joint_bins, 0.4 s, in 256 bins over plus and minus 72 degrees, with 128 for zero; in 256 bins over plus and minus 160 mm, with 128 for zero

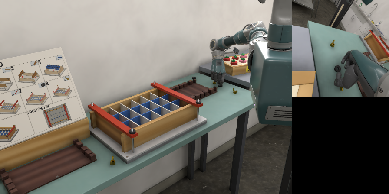R joints 88 97 -122 49 133 -97 -152, 172 -654 -10, 1 0 -100, -8 100 0, 19, tips 17 23 106, 17 71 108, 6 44 74, -10 40 66, -22 39 59. Torso joints 646. Base. Camera 275 926 660, 18 -88 -43, -98 -19 -3

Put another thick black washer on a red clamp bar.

126 126 122 128 133 132 125 51 128 128 128 128 128 128 128 128 128 128 128 128 128 128 128 128 128 128 128
